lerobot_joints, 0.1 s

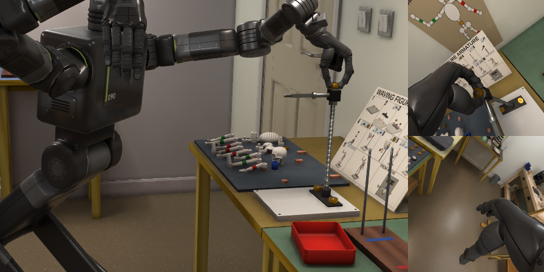R joints 157 67 -114 101 -102 115 -102, 407 -458 428, 0 0 -100, 50 -86 0, 96, tips 15 -12 123, 21 106 124, 4 106 125, -13 107 122, -28 104 102. L joints 104 24 -72 73 52 -107 76, 628 188 326, 0 0 -100, -78 -63 0, 15, tips 17 -31 124, 26 -60 125, 11 -63 125, -10 -40 61, -20 -39 55. Torso joints 230. Base. Camera 1025 -1501 617, -40 88 -25, 91 42 3
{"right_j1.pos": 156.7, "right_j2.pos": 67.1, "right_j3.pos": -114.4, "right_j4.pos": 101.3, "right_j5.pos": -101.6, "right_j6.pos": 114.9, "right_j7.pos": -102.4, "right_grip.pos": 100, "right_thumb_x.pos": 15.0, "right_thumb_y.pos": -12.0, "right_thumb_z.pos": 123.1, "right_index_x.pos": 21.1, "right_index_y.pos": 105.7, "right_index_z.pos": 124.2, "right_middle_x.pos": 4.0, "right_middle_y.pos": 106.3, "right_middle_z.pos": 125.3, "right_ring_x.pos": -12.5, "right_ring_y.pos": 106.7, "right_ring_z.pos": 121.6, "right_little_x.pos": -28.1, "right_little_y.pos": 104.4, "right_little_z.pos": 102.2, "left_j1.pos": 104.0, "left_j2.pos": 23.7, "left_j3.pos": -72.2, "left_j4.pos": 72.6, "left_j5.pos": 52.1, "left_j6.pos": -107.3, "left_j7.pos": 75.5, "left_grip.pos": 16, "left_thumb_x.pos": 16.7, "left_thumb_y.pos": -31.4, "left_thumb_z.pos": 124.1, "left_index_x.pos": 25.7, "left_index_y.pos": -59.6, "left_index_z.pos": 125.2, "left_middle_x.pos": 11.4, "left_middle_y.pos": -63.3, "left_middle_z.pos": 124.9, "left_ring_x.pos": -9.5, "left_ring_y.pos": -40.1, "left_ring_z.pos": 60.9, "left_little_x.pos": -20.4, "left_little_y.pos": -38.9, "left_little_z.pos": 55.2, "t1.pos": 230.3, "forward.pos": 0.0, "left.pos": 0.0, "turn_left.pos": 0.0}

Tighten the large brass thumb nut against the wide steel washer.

{"right_j1.pos": 156.7, "right_j2.pos": 67.1, "right_j3.pos": -114.4, "right_j4.pos": 101.3, "right_j5.pos": -101.6, "right_j6.pos": 114.9, "right_j7.pos": -102.4, "right_grip.pos": 100, "right_thumb_x.pos": 14.9, "right_thumb_y.pos": -12.0, "right_thumb_z.pos": 123.1, "right_index_x.pos": 21.1, "right_index_y.pos": 105.6, "right_index_z.pos": 124.3, "right_middle_x.pos": 3.9, "right_middle_y.pos": 106.3, "right_middle_z.pos": 125.3, "right_ring_x.pos": -12.6, "right_ring_y.pos": 106.7, "right_ring_z.pos": 121.6, "right_little_x.pos": -28.2, "right_little_y.pos": 104.3, "right_little_z.pos": 102.2, "left_j1.pos": 104.0, "left_j2.pos": 23.7, "left_j3.pos": -72.1, "left_j4.pos": 72.6, "left_j5.pos": 52.2, "left_j6.pos": -107.3, "left_j7.pos": 75.5, "left_grip.pos": 0, "left_thumb_x.pos": 19.1, "left_thumb_y.pos": -65.4, "left_thumb_z.pos": 108.1, "left_index_x.pos": 20.6, "left_index_y.pos": -43.7, "left_index_z.pos": 118.7, "left_middle_x.pos": 5.6, "left_middle_y.pos": -45.3, "left_middle_z.pos": 116.5, "left_ring_x.pos": -9.6, "left_ring_y.pos": -40.2, "left_ring_z.pos": 58.9, "left_little_x.pos": -20.5, "left_little_y.pos": -38.8, "left_little_z.pos": 54.0, "t1.pos": 230.3, "forward.pos": -0.1, "left.pos": -0.1, "turn_left.pos": 0.0}
